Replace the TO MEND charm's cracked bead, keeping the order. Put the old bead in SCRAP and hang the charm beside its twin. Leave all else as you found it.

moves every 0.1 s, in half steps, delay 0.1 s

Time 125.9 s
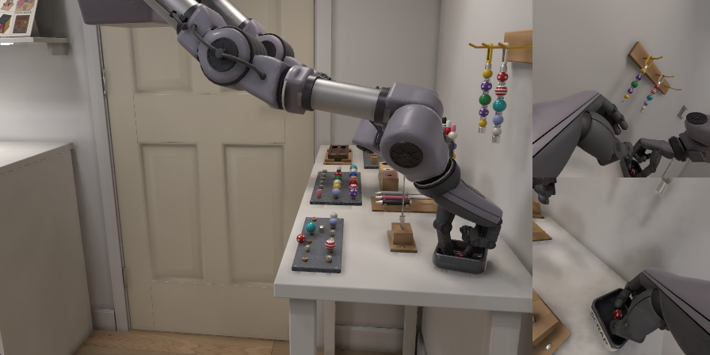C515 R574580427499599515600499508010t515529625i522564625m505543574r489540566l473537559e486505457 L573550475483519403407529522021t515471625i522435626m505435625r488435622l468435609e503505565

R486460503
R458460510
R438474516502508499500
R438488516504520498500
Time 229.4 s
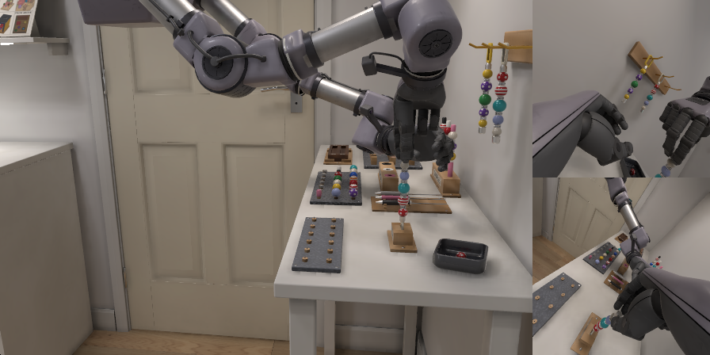C515 R556544451500600500518500598008t515534624i521558626m505558625r489540566l473538560e484508458 L573550475483519403407529522021t515471625i522435626m505435625r488435622l468435609e503505565

Rt500499500i500495500m500495500
Rt500503499i500497499m500499499
Rt501508497i500496498m500498498r500501499l500500498
Rt501514496i500496498m500497498r500500497
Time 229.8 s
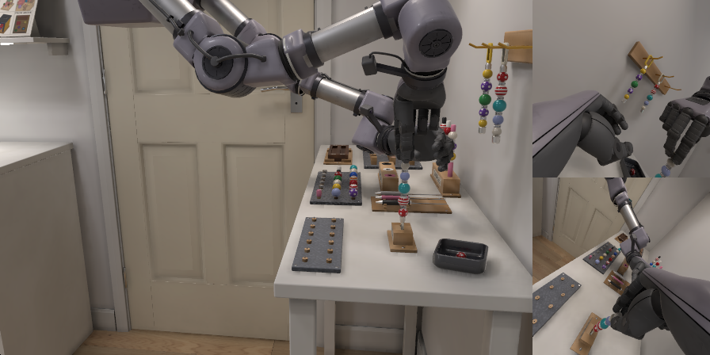C515 R556544451500600500518500598006t515534625i521554626m505555625r489540566l473538560e484508458 L573549475483519403407529522021t515471625i522435626m505435625r488435622l468435609e503505565

Ri500495498m500496498r500500497l500500497
Ri500494498m500495498r500500497
Rm500494497r500500497l500500498
Rr500500497l500500498
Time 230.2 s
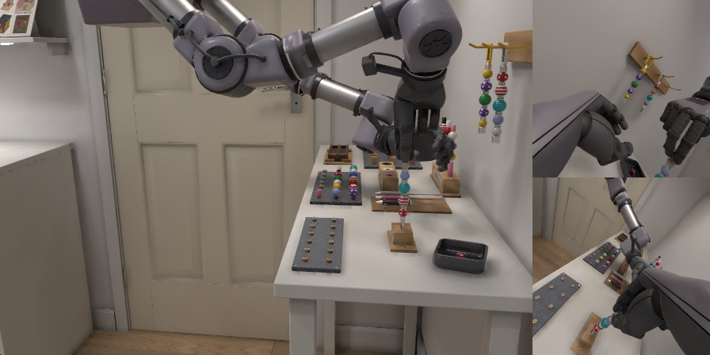C515 R556545451500600500518500598003t515537624i521555626m505556625r489540562l473538557e484508458 L573550475483519403407529522021t515471625i522435626m505435625r488435622l468435609e503505565

Rr500500497l500500498
R500500500500508500500
R500500500499546498500r500501498l500501498
R500502500499586498500
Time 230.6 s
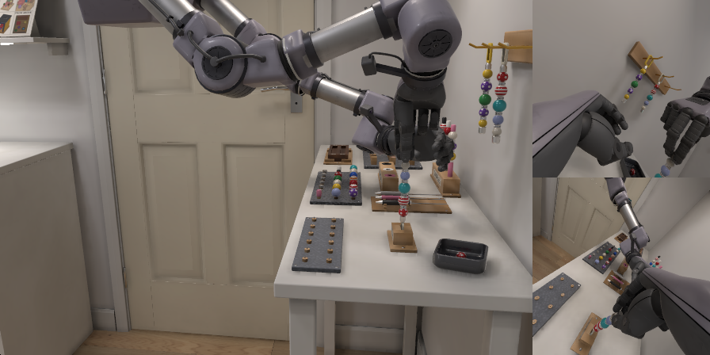C515 R557544451500600500524500597003t515536624i521554626m505556625r489540559l473538555e480511457 L573549475483519403407529522021t515471625i522435626m505435625r488435622l468435609e503505565

R496502502502608499500
R499500503502614499500r500501498l500501498
R501500502500612500500
R502500504499612498500
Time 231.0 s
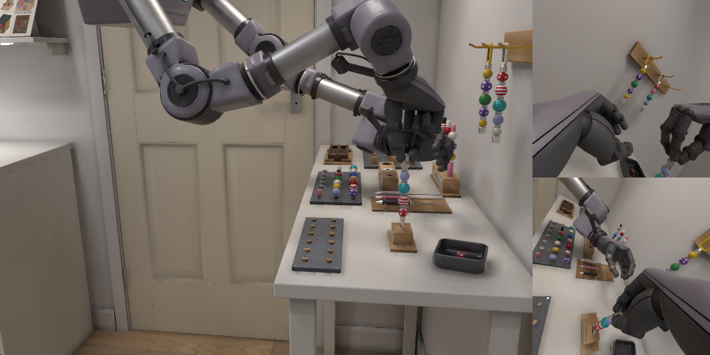C515 R556545451499600500586501552003t515536624i521554626m505556625r488542556l473539552e464523463 L573549475483519403407529522021t515471625i522435626m505435625r488435622l468435609e503505565

R501500502499612498500
R501500502499616498500
R501500502498614501500
R501500502498612501500
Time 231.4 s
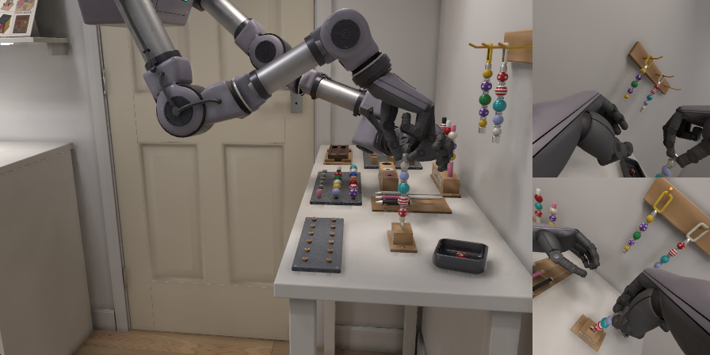C515 R556545451500600501596500471003t515536624i521554626m505556625r488542556l472539551e464528484 L573550475483519403407529522021t515471625i522435626m505435625r488435622l468435609e503505565

R503500501498610501500
R503500501498614501500
R504500503496612502500
R503500501497614504500
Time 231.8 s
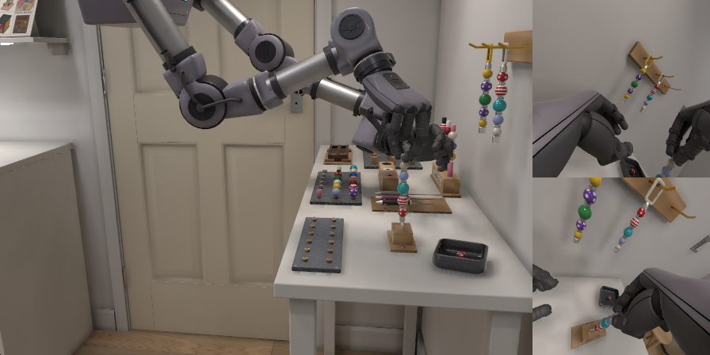C515 R557545451501600501544501410003t515536624i521554626m505556625r488542556l472539551e474523497 L573550475483519403407529522021t515471625i522435626m505435625r488435622l468435609e503505565

R503500501499614503500
R500498500498606501500t501508497i500496498m500496498r500501500l500501499
R498498501498558501500t500503499i500499499m500499499l500501500
R498498501499504503500t500499500i500501500m500501500r500499500l500499500
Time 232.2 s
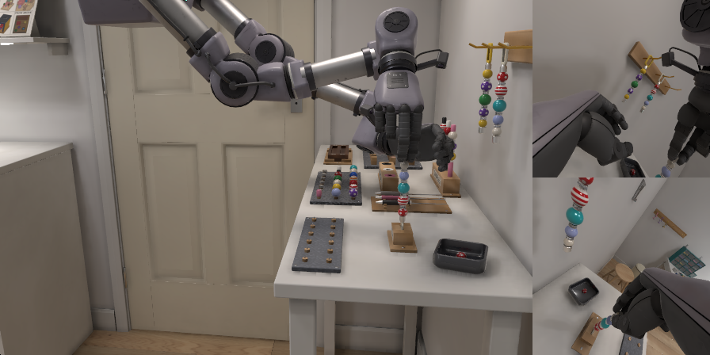C515 R557545451501600500470500405004t515536624i521554625m505556625r488542556l472540551e487513495 L573549475483519403407529522021t515471625i522435626m505435625r488435622l468435609e503506565

R498502501501448502500r500499500l500499501
R500502500500410500500t500499500i500501500m500501500
R498500501500394500500i500501500m500501500
R498500501500390500500t500497500i500503500m500503500
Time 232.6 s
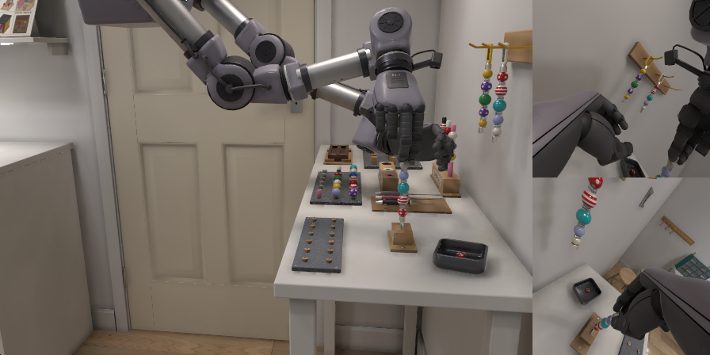C515 R557545451500600500512500401007t515534624i521556625m505557625r488542556l472539552e477521497 L573550475483519403407529522021t515471625i522435626m505435625r488435622l468435609e503505565

R497500499500390500500t500495500i501506500m500505500r500499503l500499502
R497500499499390498500t500496500r500499505l500499504
R498498501499390498500t500499500r500499507l500499505
R500498500500388500500r500499506l500499505
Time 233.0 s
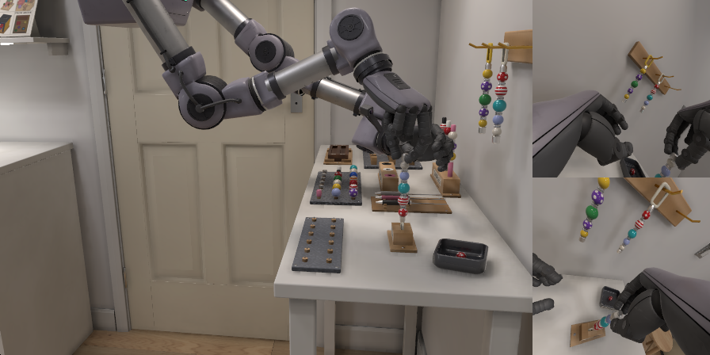C515 R557545451500600500581500441017t515530624i522562625m505562625r489541560l473538555e465528489 L573550475483519403407529522021t515471625i522435626m505435625r488435622l468435609e503505565

R500500500502390499500r500500505
R499500498503390501500r500500503l500500502
R497500499503390501500
R499498498503388501500
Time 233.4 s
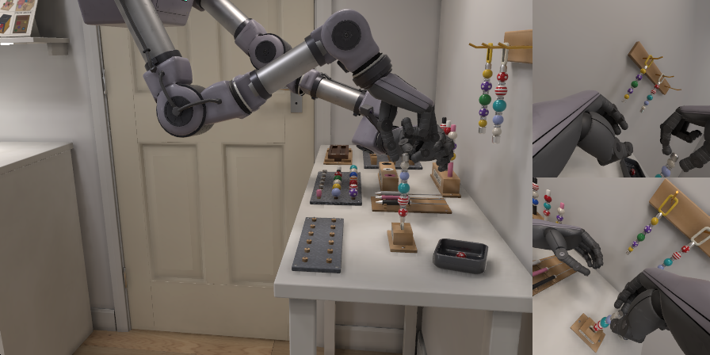C515 R556545451500600499598501519016t515531624i522562625m505562625r489540566l473537559e463525467 L573550475483519403407529522021t515471625i522435626m505435625r488435622l468435609e503505565

R499498498503390501500
R501498497503388501500t500502500i500498500m500498500
R501498497503390501500t500505500i499494500m500495500
R501498497503398501500
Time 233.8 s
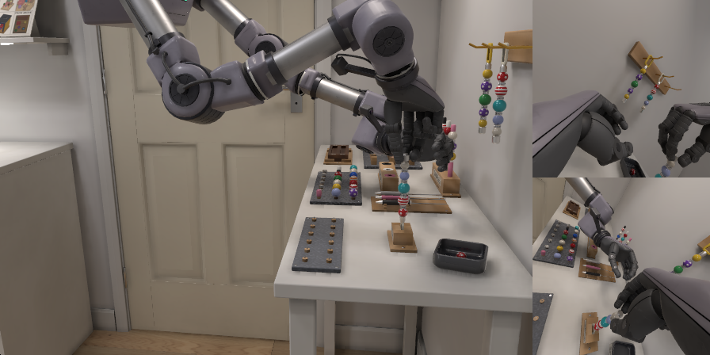C515 R556545451500600499553501585014t515532624i522561626m505561625r489540566l473538559e476514457 L573550475483519403407529522021t515471625i522435626m505435625r488435622l468435609e503506565

R500496500503436501500t500505500i499494500m500495500
R499496503503476501500t500505500i499494500m500495500
Rt501500500i500498500m500495500
Rt501505498i500497498m500499498
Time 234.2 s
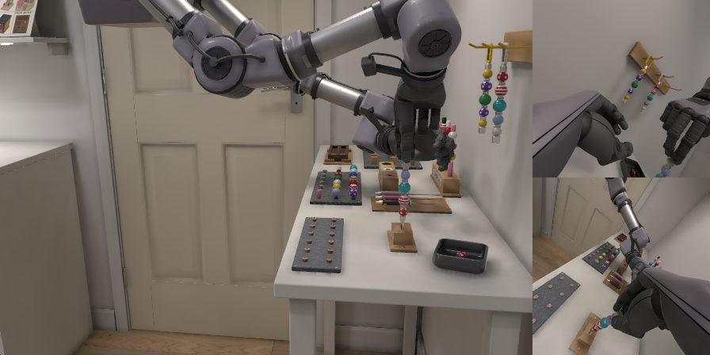C515 R556544451501600501517499599006t515535625i521555627m505556626r489540566l473538559e483508458 L573550475483519403407529522021t515471625i522435626m505435625r488435622l468435609e503505565

R502500499t501510497i500496498m500498498r500500498l500500498
Rt501514495i500494497m500497497r500500497
Rt501512496m500495498l500500497
Ri499493498r500500497
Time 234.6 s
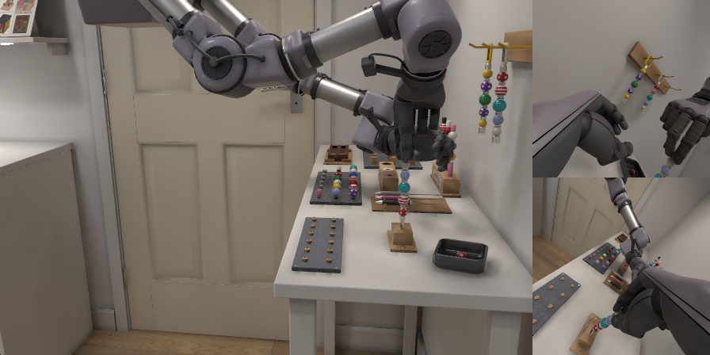C515 R556545451500600501517499598003t515537624i521555625m505556625r489540564l473538557e483508458 L573550475483519403407529522021t515471625i522435626m505435625r488435622l468435609e503505565

R500500500498524501500m500494498r500500497l500500498
R500502500498570501500l500500498
R498502501500602500500t500510497r500500497l500500498
R499502503500610500500
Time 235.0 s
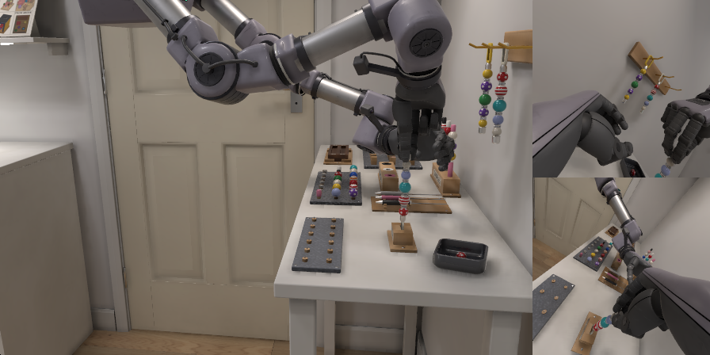C515 R556545451500600499548501587003t515537624i521554626m505556625r489540560l473538555e473516457 L573549475483519403407529522021t515471625i522435626m505435625r488435622l468435609e503505565

R501500502500612500500i500495498m500494497r500501497l500501498
R501500502501612497500
R501500502499612498500
R501500502499612498500t502512496r500501499l500501499
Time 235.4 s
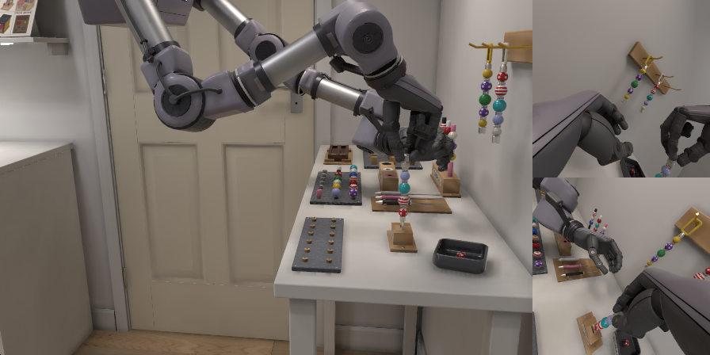C515 R556545451500600501597500523003t514536624i521553625m505556625r488541557l473539553e462526470 L573549475483519403407529522021t515471625i522435626m505435625r488435622l468435609e503505565

R504500503497614499500
R501500502498612501500
R501498502498612501500r500501499l500501499
R503500501498612501500
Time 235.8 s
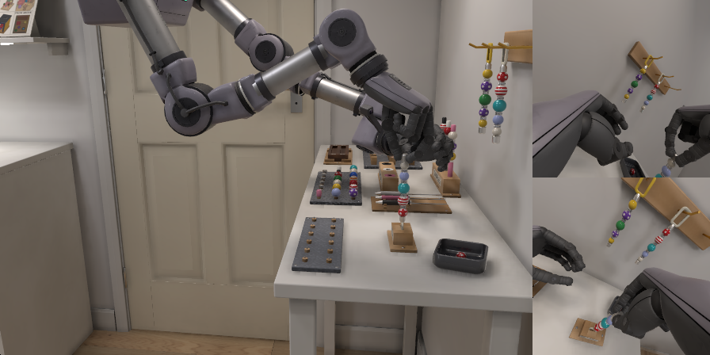C515 R557545451500600501582501443003t514537624i521554625m505556625r488542556l472539552e467527491 L573550475483519403407529522021t515471625i522435626m505435625r488435622l468435609e503505565

R504500503498610501500
R503500501499612503500
R502498499499614503500
R502498499499612503500
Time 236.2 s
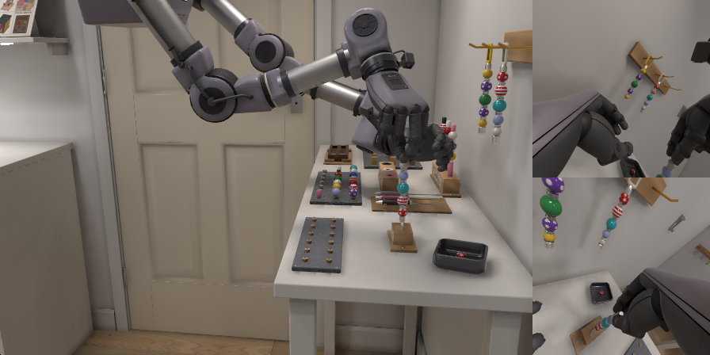C515 R557545451501600501514501401003t514537624i521554625m505556625r488543556l472540551e480519497 L573550475483519403407529522021t515471625i522435626m505435625r488435622l468435609e503505565

R502498499497584504500t501506498i500498499m500497498
R500498500497532504500t500499500i500499500m500499500
R498500501500476500500i500501500m500501500
R499500503500426500500
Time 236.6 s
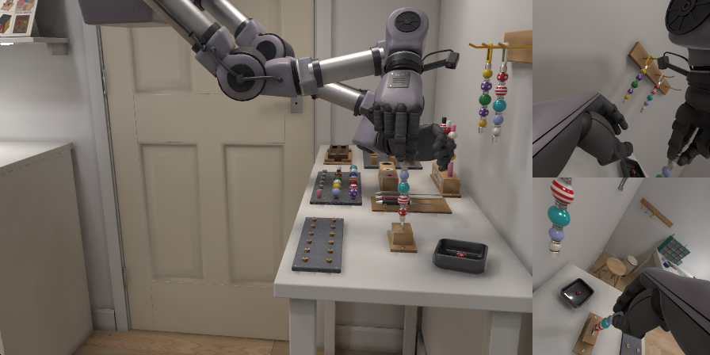C515 R557545451500600500470500404005t514535624i521554625m505557625r488543556l472540551e486514496 L573549475483519403407529522021t515471625i522435626m505435625r488435622l468435609e503505565

R496500502501398502500t500500499i500501500m500501500
R498500501500390500500t500499500i500501500m500501500
R499500498499390498500t500495500i501505500m500505500r500500501
R497500499500390500500t500495500i501507499m500505499r500498505l500499504
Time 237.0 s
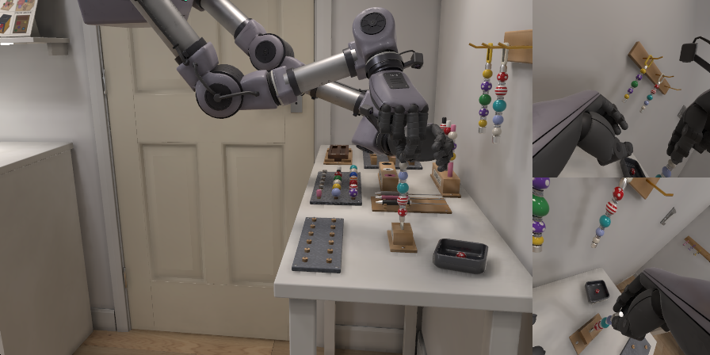C515 R557545451500600501541501409008t514534624i521556625m505559626r488543556l472540551e472524496 L573549475483519403407529522021t515471625i522435626m505435625r488435622l468435609e503505565

R498500501500388500500t501497500i501506500m500503500r500497506l501497505
R500498500500390500500t501500500r500498507l501498506
R500498500502390499500r500499505l500499504
R499500498502390499500r500500504l500500503
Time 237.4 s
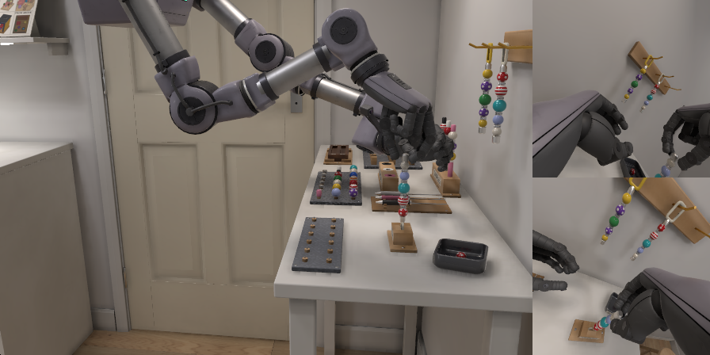C515 R557545451499600499595500468017t515531624i522563625m505563625r489540563l473538557e464528481 L573550475483519403407529522021t515471625i522435626m505435625r488435622l468435609e503505565

R499500498502388499500l500500502
R500500500503390501500
R499500498504390503500
R499498498503388501500
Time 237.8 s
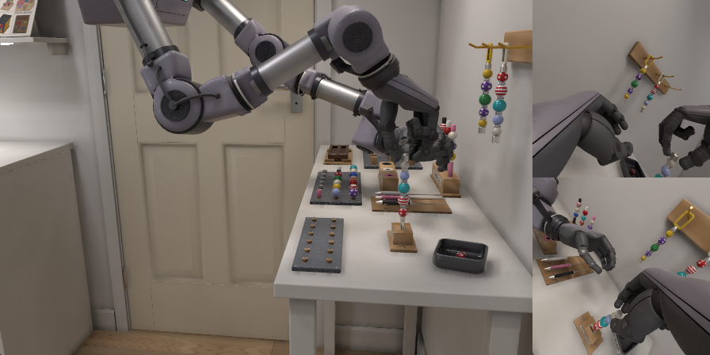C515 R556545451500600498589501546016t515531624i522563625m505563625r489540566l473538559e466522461 L573550475483519403407529522021t515471625i522435626m505435625r488435622l468435609e503505565

R499498498503388501500t500502500i500496500m500496500
R499498498504390503500t500504500i500495500m500495500
R502496499503412501500i499494500m500494500
R501496502503458501500t500504501i499494500m500494500
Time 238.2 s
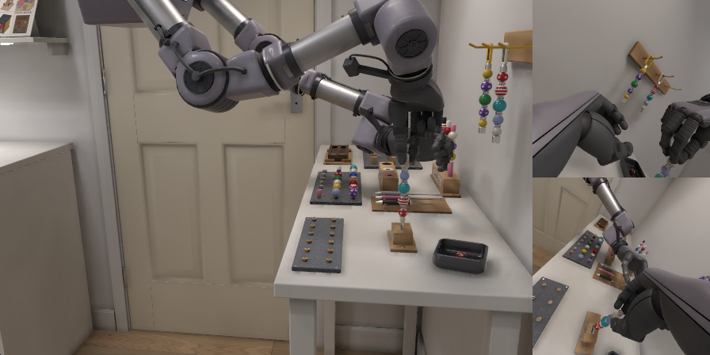C515 R556545451500600499528500596010t515534624i521559626m505559626r489540566l473538559e482509458 L573550475483519403407529522021t515471625i522435626m505435625r488435622l468435609e503506565

Ri499494500m500494500
R497502499t500499500i500499500m500494500
Rt501506498i500497499m500499499
Rt501511496i500496498m500498498r500500498l500500498
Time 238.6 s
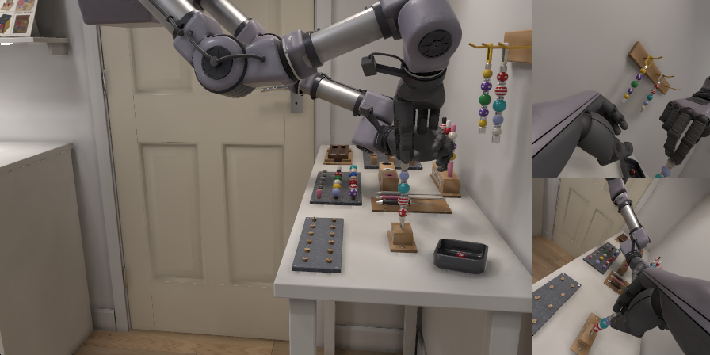C515 R556544451500600500517500599006t515533625i521555626m505553626r489540566l473538559e484508458 L573549475483519403407529522021t515471625i522435626m505435625r488435622l468435609e503505565

Rr500500497
Rm500497498r500500497l500500497
R500500500498530501500t501508498r500500497
R500502500498574501500i500495498m500496498r500500497l500500498
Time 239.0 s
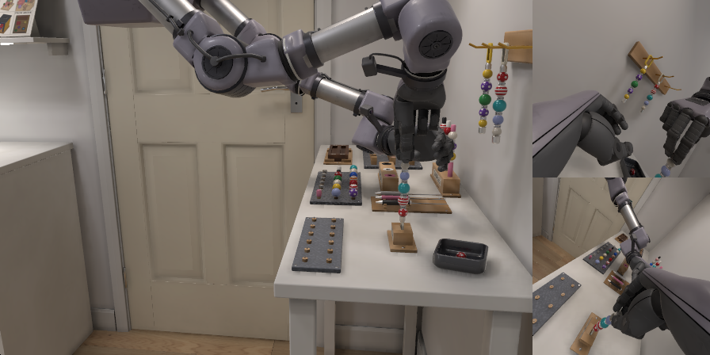C515 R557545451500600500520500598004t515536624i521556626m505555626r489540563l473538557e482510458 L573549475483519403407529522021t515471625i522435626m505435625r488435622l468435609e503505565

R498502501500602500500r500500497l500500498
R499500503501610497500t501510497i500495498m500495498r500501497l500500498
R499500503501614497500t502511496i500494498r500501497l500501498
R501500502500614500500l500501498
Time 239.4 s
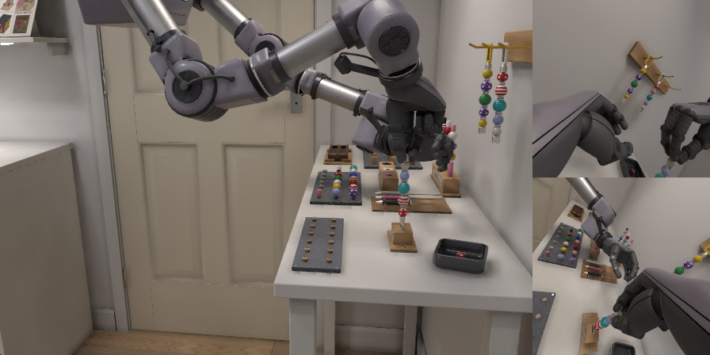C515 R556545451499600500580501559004t514536624i521555625m505554625r488541559l473538554e465522461 L573549475483519403407529522021t515471625i522435626m505435625r488435622l468435609e503505565

R501500502500614500500m500495497r500501498l500501498
R504500503499614498500l500501498
R501500502497612499500
R501500502498612501500r500501499l500501499
